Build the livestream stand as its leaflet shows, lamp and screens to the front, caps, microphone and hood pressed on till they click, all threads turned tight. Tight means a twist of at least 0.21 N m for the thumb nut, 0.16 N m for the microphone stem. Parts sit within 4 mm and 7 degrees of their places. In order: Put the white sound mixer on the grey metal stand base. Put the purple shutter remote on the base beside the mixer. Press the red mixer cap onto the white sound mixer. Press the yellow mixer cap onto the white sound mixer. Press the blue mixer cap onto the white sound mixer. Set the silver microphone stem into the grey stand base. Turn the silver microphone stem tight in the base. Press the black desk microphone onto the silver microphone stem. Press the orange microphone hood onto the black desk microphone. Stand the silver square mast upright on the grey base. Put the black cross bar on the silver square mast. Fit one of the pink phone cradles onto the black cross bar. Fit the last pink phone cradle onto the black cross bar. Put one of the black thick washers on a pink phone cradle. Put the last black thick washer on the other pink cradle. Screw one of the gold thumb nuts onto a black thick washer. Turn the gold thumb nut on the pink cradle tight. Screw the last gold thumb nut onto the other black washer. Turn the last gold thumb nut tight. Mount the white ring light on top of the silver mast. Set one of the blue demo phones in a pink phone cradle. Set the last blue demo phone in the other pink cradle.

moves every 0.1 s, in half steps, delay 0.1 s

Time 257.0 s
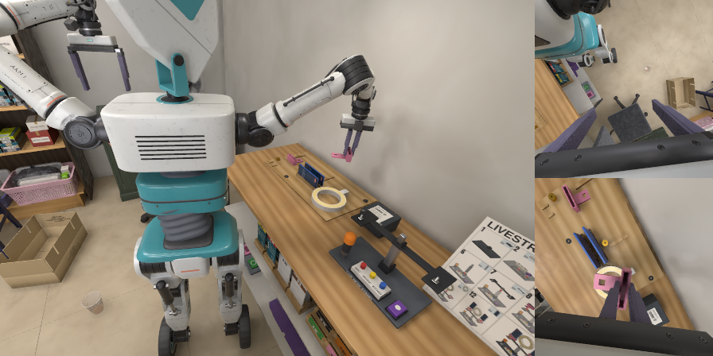C534 R602623480500600500598500479019e562530424 L360565482500600500401500488128e324519416

B500500426
B500500425
L500500500 B500500426
B500500429
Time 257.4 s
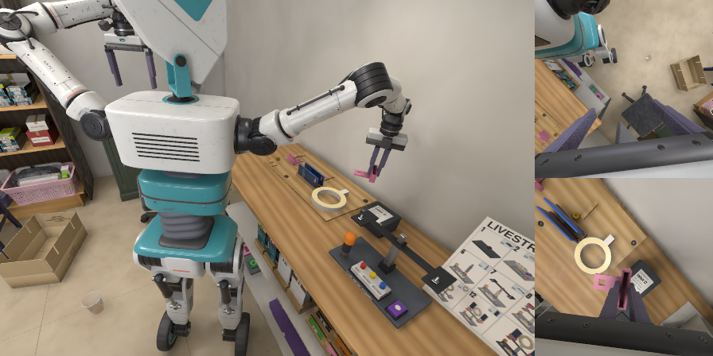C534 R614623440500600501590500457019e563530396 L380565498500600500401500511128e330519442

B500500434
B500500440
B500500449
B500500459
